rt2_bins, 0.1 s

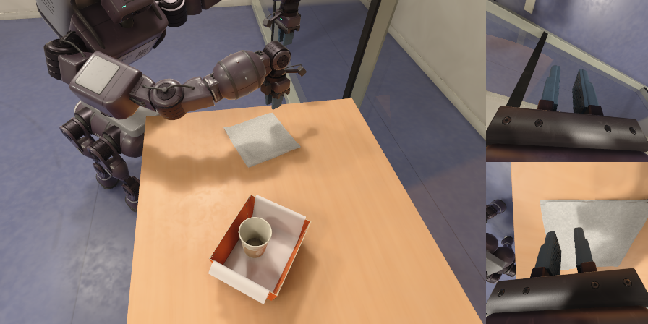R 801 148 89, 4 -1 -100, 96 -29 4, 21. L 672 416 161, 0 0 -100, -90 44 0, 21. Camera 1240 -607 779, -39 52 -76, 80 60 0

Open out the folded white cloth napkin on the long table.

0 125 134 121 128 130 120 197 128 128 128 128 128 128 198
